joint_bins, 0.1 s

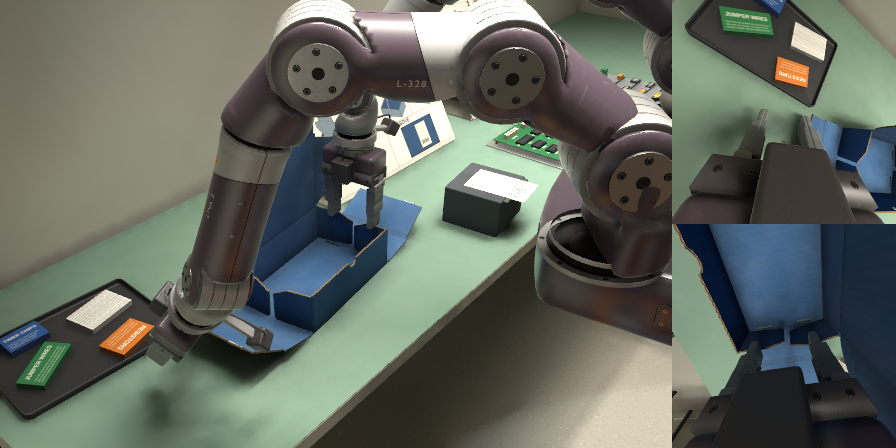R joints -18 49 25 74 0 32 -70, 492 -45 77, 0 0 -100, 100 -3 0, 67. L joints 31 54 23 86 -69 -30 52, 541 354 69, 60 -18 -78, 7 -96 28, 45. Torso joints 773. Base. Camera -30 865 701, 44 -73 -52, -85 -52 0

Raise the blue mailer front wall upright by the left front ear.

128 128 128 128 128 128 128 182 131 134 124 123 117 120 136 122 128 128 128 128
